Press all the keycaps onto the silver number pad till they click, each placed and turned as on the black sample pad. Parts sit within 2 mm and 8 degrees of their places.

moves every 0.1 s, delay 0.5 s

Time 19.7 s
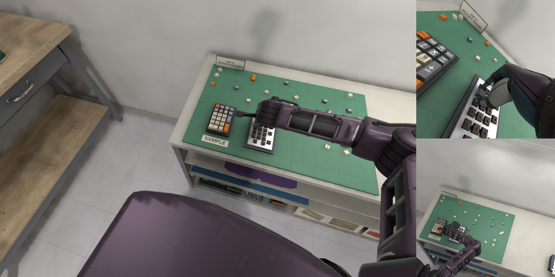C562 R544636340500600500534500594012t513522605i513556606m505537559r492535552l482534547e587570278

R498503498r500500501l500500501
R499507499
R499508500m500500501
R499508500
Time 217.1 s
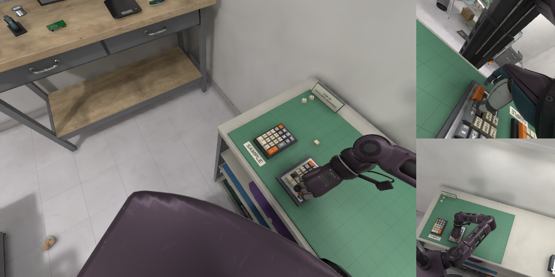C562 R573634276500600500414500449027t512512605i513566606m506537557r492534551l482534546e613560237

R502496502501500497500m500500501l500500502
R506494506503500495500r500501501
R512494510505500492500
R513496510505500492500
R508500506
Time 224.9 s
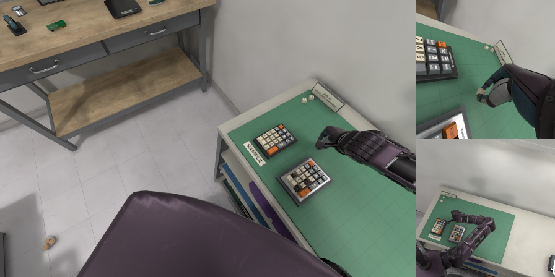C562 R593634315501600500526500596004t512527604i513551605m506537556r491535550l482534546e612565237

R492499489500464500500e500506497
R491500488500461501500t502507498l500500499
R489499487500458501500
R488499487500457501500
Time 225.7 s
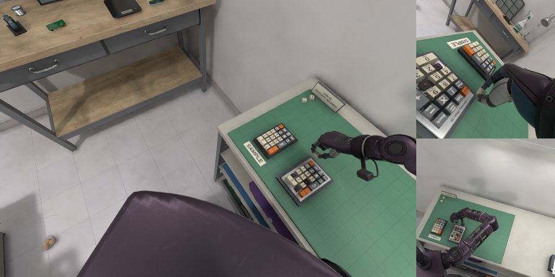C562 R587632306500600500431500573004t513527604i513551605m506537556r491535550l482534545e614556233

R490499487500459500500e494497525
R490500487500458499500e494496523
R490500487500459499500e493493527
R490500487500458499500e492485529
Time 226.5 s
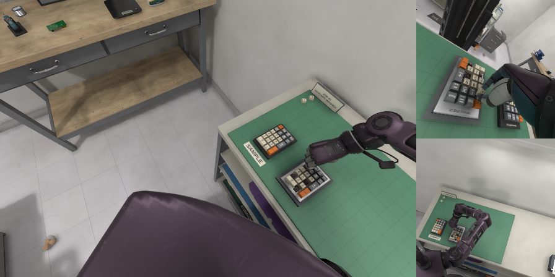C562 R580632295500600501404500471004t513527604i513551605m506537556r491535550l482534545e611560246

R490499487500459499500
R490500486499459500500
R490499486499459500500
R489500487500459500500
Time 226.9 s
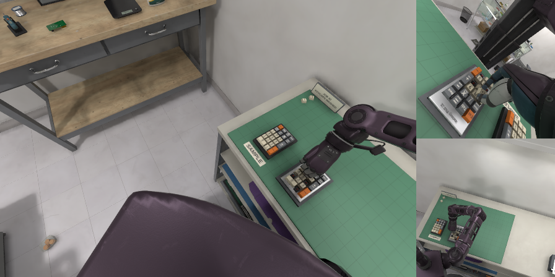C562 R576632290499600501434500425004t513527604i513551605m506537556r491535550l482534545e607553256

R489499487500459499500t500507498e477474529
R490499487500461499500e477473528
R492500489500468499500e481482521
R494502492500477500500
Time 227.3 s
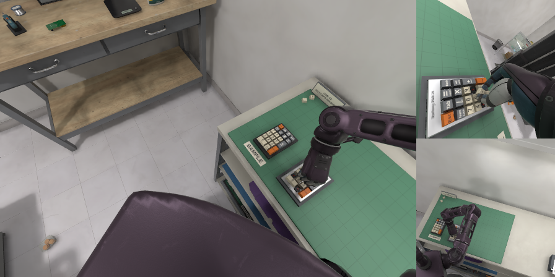C562 R573632285499600500483500401004t513527604i513551605m506537556r491535550l482534545e603548264

R497502496500487500500
hold
hold
hold
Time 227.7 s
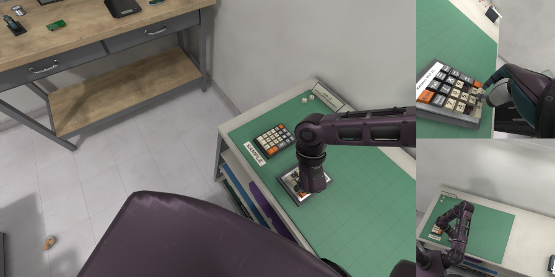C562 R570632280500600500536500407004t513527604i513551605m506537556r491535550l482534545e596542273

R499500499
hold
hold
hold
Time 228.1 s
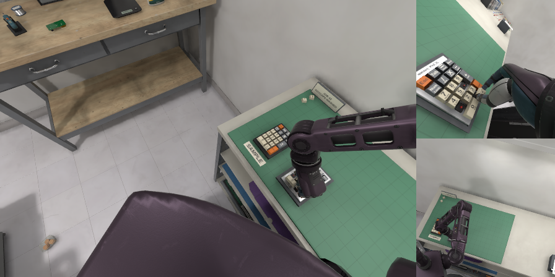C562 R569632279500600500551500414004t513527604i513551605m506537556r491535550l482534545e593541276

R499501500
R499502500
R499502500
R499502500t500505499i501495499
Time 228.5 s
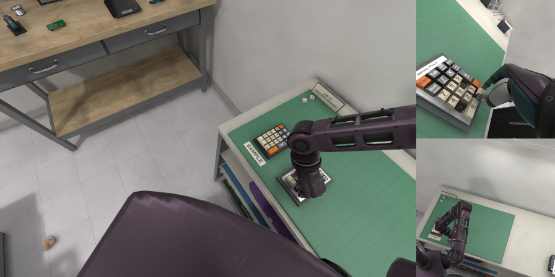C562 R569633278500600500550500414004t513527604i513551605m506537556r491535550l482534545e593541276

R499502500t500502500i500498500
Rt500499500i500501500
Rt500497500i499503500
Rt500495500i499505500
Ri500504500
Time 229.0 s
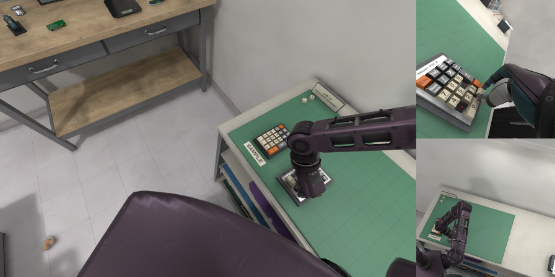C562 R569633279500600500550500414004t513527604i513551605m506537556r491535550l482534545e593542276

Rt500498500
Ri500502500
hold
hold
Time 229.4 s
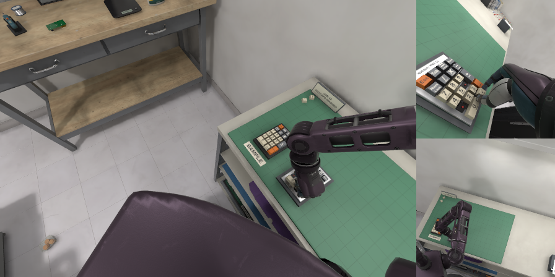C562 R569634279500600500550500414007t513525605i513553606m506537556r491535550l482534545e593542276

hold
R498497501502500501500
R496495502504500502500
R493494506507500504500m500500502r500500502l500500501
R491496509508500505500m500501503r500498503l500500502
R493499507506500504500m500501503l500500503
R496502503m500501503r500499503
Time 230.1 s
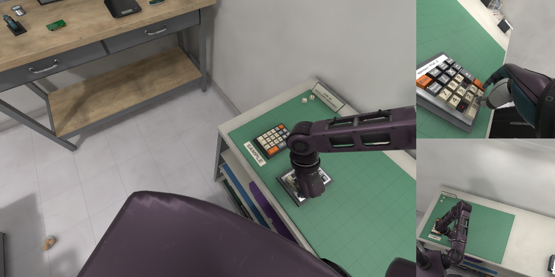C562 R569634279500600500550500414012t513522605i513556606m506537556r491535550l482534545e593542276

R499505500
R499507500l501500501
R499508500m499500501r500500502
R499509501l500500501
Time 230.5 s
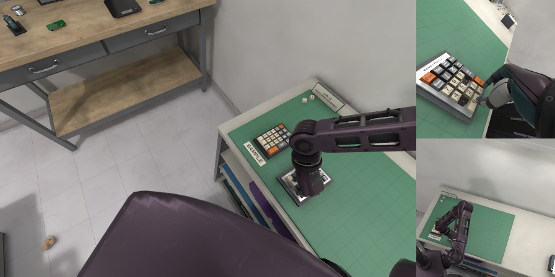C562 R567632281495600508550509414012t513522605i513557606m506537557r491534551l481534546e595540274

hold
Rm500499501
Ri500503501
hold
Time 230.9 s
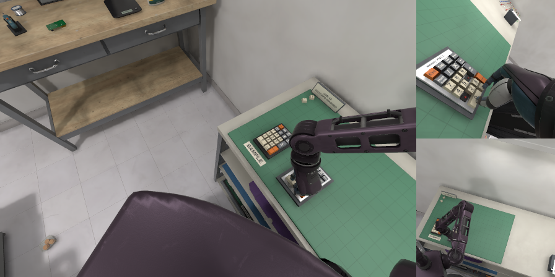C562 R566633282494599510550512414012t513522605i513556605m506538560r491533554l482534548e595541274

Ri499504501m500500501
R498504502500500500500i499504501
R498498503497500499500i499505501
R498491503494500497500
R498486502493500496500e489488510
R498486500494500496500i500499500e487486511
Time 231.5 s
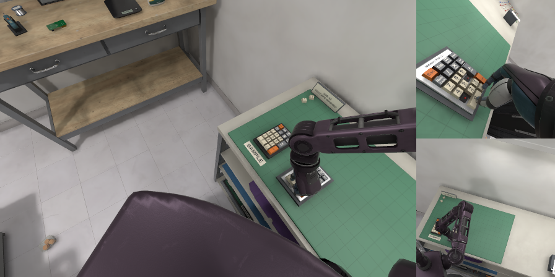C562 R567634282495599509550511414011t513522605i513554605m505537561r491533555l481534549e595542275

R498492499i500498500
R499497500
hold
Ri500499500
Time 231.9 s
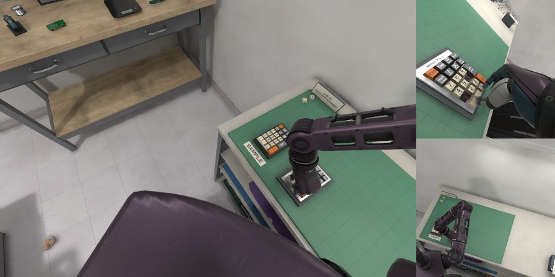C562 R566633282496600505550506414013t513522605i512558606m505537562r491533555l481534549e593541276

hold
B503506496
B507516488
B513528479
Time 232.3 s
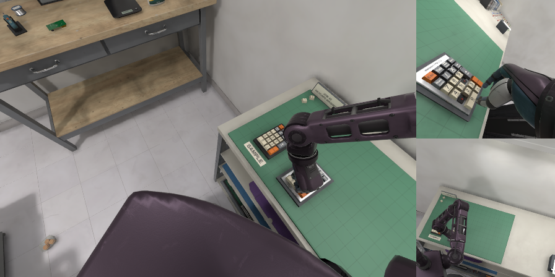C562 R566630282500600500550500414013t513522605i512558606m505537562r491533555l481534549e591538278

B518538471
B523547464
B527554459
R500500500 B530559456
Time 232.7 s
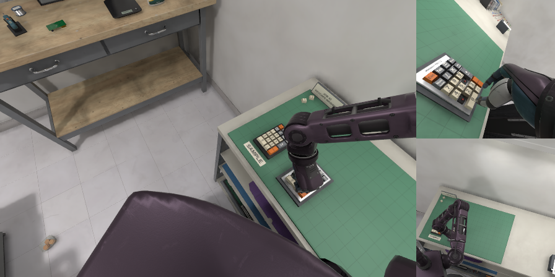C562 R566630282500600500550500414013t513522605i513557606m505537562r491533555l481534549e590538279

B531561453
B530561453
B529559455
B527555459
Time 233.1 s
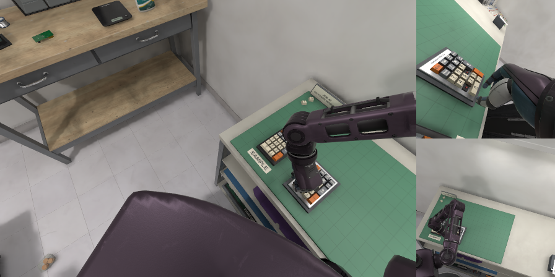C562 R566629282500600500550500414012t513522605i513557606m505537562r491533555l481534549e590538279

B524547464
B519539470
B513528479
B508517487
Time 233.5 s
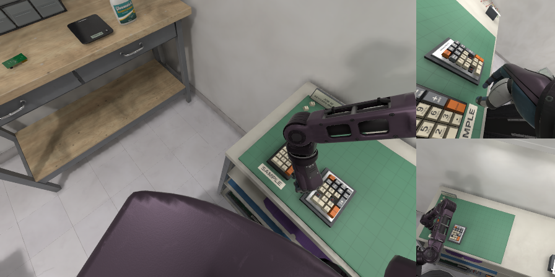C562 R566629282500600500550500414012t513522605i513557606m505537562r491533555l481534549e591538278

hold
hold
hold
hold
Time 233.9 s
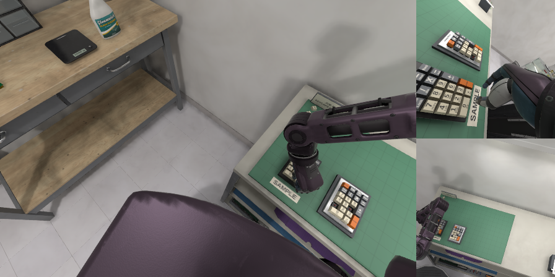C562 R567629282500600500550500414012t513522605i513557606m505537562r491533555l481534549e591538277

hold
R500500505500506500500
R504500510500514499500
R508501518500525499500
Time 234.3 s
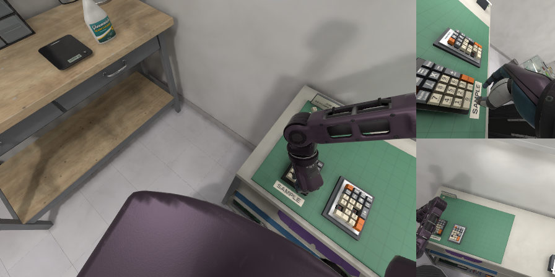C562 R566629282500600500550500414012t513522605i513557606m505537562r491533555l481534549e591538278

R510501524500534500500
R512502528500539500500e507510494
R512502528500539500500
R512502528500539500500
